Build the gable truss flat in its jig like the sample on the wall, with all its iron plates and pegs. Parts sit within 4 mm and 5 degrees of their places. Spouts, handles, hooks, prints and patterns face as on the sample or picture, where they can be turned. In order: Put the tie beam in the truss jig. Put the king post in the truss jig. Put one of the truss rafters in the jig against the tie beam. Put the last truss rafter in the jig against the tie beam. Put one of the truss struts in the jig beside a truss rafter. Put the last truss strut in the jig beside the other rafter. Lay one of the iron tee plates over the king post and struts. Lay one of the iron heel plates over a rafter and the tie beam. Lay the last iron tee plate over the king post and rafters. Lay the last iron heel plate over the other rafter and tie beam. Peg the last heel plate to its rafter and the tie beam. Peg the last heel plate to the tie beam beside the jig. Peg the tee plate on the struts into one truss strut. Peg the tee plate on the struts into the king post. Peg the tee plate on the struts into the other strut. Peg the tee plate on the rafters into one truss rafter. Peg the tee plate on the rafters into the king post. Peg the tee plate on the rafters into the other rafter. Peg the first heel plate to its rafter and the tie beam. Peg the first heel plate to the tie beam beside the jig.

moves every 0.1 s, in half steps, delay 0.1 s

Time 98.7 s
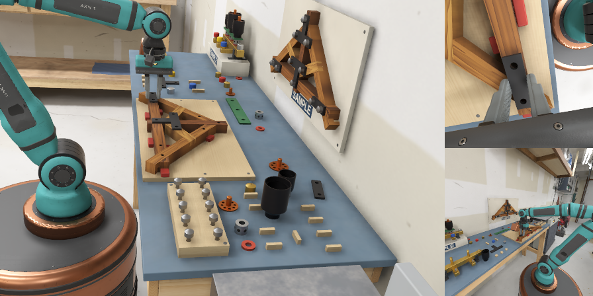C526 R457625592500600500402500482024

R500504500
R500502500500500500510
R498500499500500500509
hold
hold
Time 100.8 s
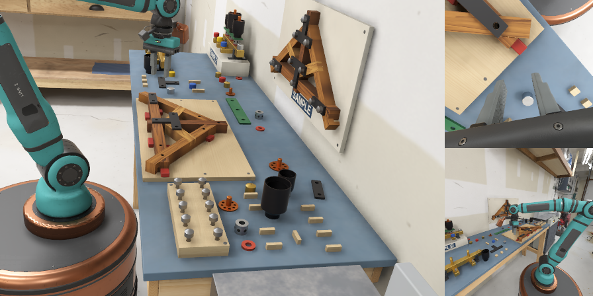C526 R459614622500600499410500544037

R506500574503546499500
R505502572502544501500
R505502572500544500500
R505502572500546500500
R505502572500546500500
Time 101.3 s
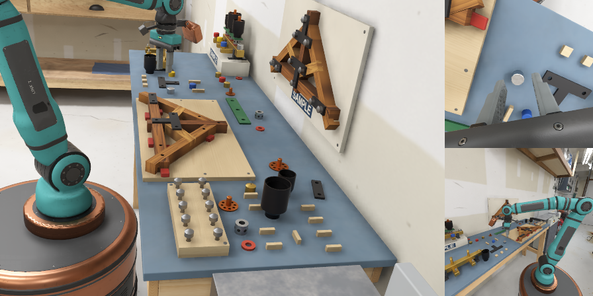C526 R461615638500600499432501573037

R505500572502546501500
R505502572502546501500
R505504572502546501500
R505510572501544498500
R505516570501544498500
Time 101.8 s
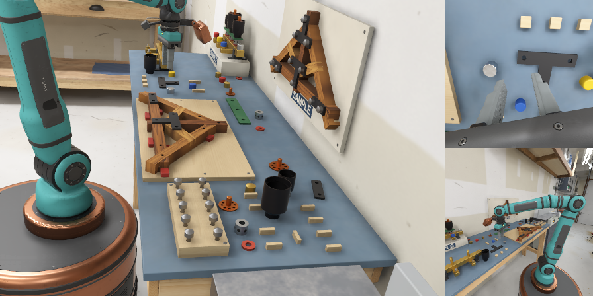C526 R462616655500600500463500593037

R504532561500538500500
R504544550502532501500
R501548532502520501500
R499540515
R499522504
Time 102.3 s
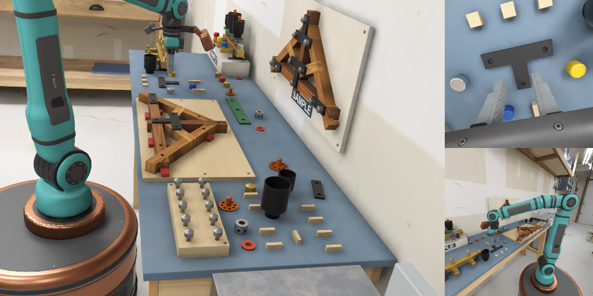C526 R463625665500600500484500599037

hold
R501500498500500500500
hold
hold
R498506499
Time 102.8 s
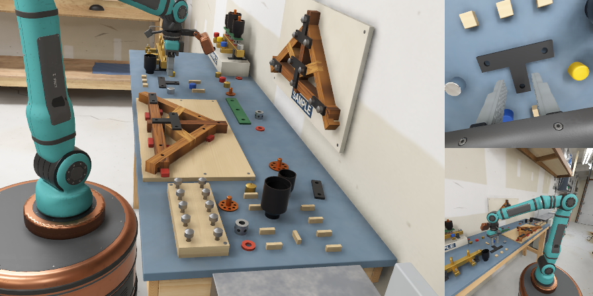C526 R463626665500600500484500599037

R498516499
R498532499
R499540497
R499538497
R499530497
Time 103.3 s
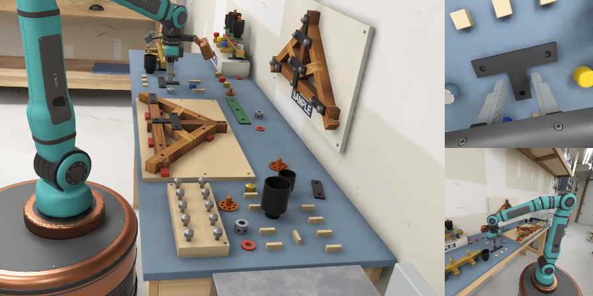C526 R463633665499600500484500599037

hold
R498504499
hold
R498498499501500498464
hold
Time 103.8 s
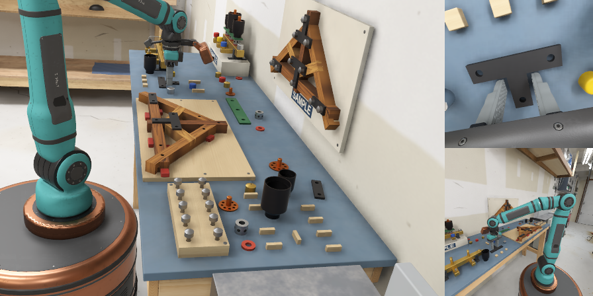C526 R463635665500600500484500599036

hold
R499498497
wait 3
R498484499500500500500
R499470497
R501444490
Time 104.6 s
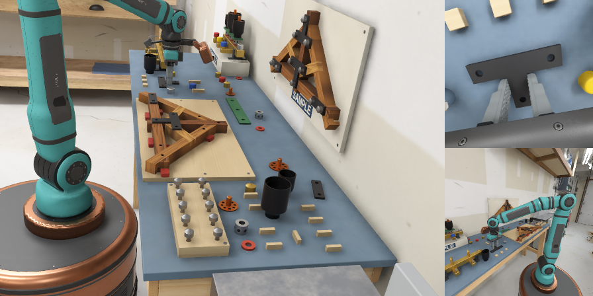C526 R463634665500600500484500599026

R509426475
R519422445
R530434415
R536452390
R542468379
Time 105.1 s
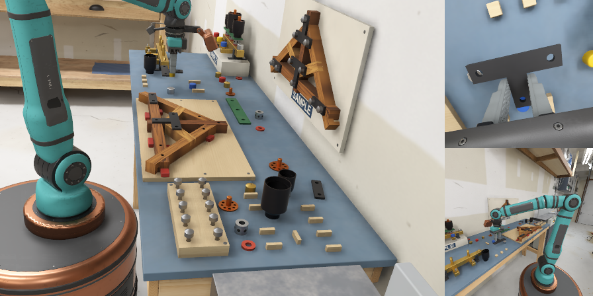C526 R468619652500600501484499599026

R544480373
R544486373498498499500
R544490373
R544490373
R545490372
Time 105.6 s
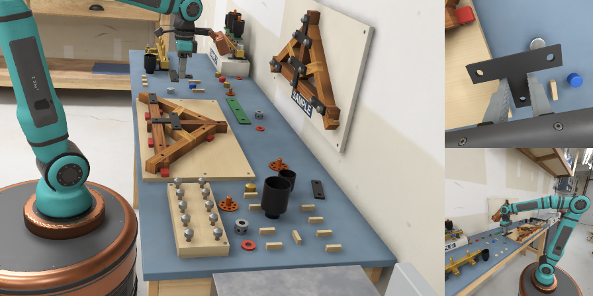C526 R478616624500600501483499599026

R545490372
R545490372
R544490373
R544490373
R545492372498498499500
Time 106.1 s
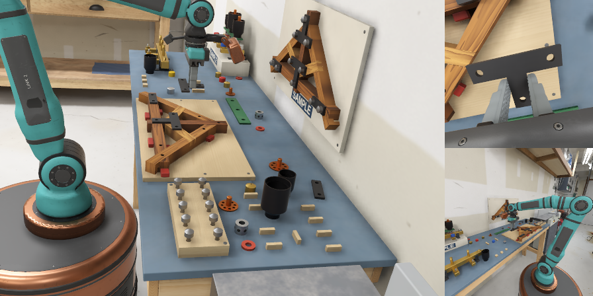C526 R489614596500600501483499599026

R545492372
R545494372
R544500373
R543512375
R537530392
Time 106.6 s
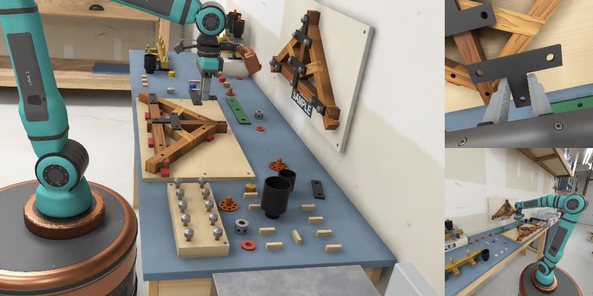C526 R498614571500600501482499598026

R530544415
R516548448
R507540475
R500524494498498499500
hold
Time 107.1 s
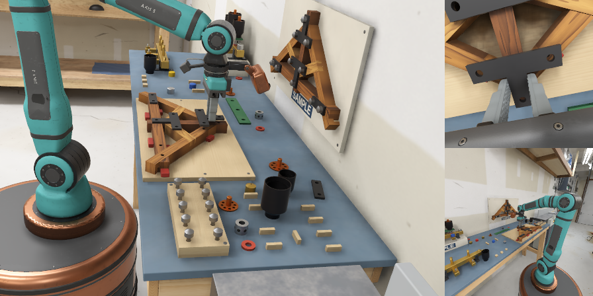C526 R503623556500600500482500598026

hold
hold
R500502500
R500506500
R498508499
R498506499
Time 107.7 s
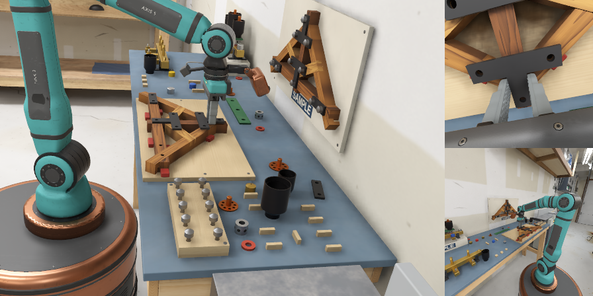C526 R503625556500600500481500598026

hold
R497500501500500500510
R497500501500500500509
hold
hold
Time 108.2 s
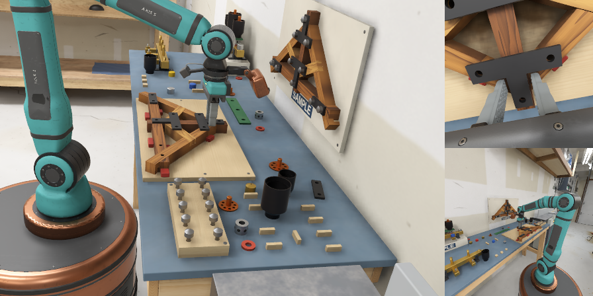C526 R503626556500600500481500598035

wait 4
R498486499
R496470499
R488446498
R476430496
R460438494
R449458489500502500500
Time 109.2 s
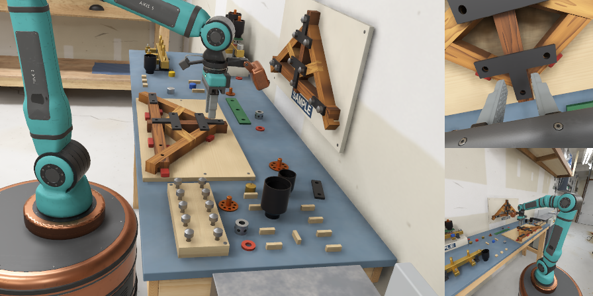C526 R502618556500600500481500598035

R458482481499508502500
R479492469501516503500
R509500456503526503500
R532500443504534506500
R549502437506540506500
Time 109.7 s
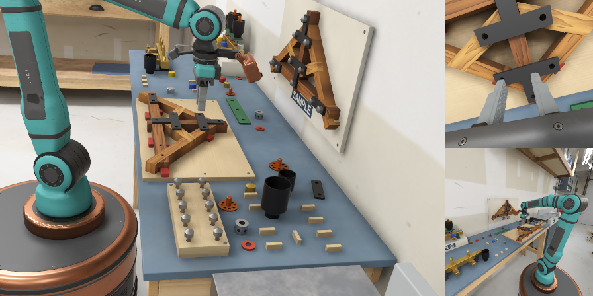C526 R495613551499600501490499600035

R559502434506542506500
R561502434506544506500
R563500435506544508500
R563500435506544508500
R563500435504544506500
